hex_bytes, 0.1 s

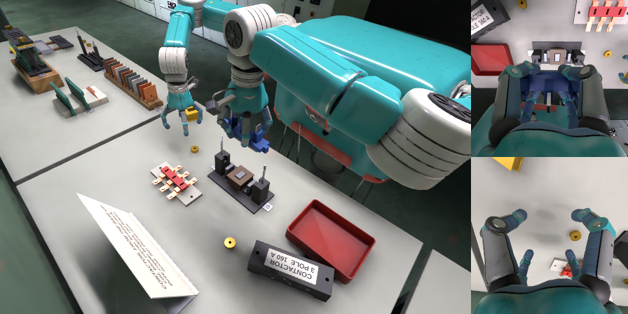R -158 518 681, 1 100 1, 30 1 -95, 88, tips 0 -51 123, 50 0 123, 0 51 123, -51 0 123. L 29 355 434, 0 100 0, -100 0 -2, 42, tips 0 27 123, 28 0 123, 0 -29 123, -29 0 123. Base. Camera 588, 2 70 71, 100 -3 0

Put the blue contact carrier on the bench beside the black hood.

8976C68027F68067664C180080080080080080080080080080080080093280A784800800800C83800800800800800800800800800800800800800800800
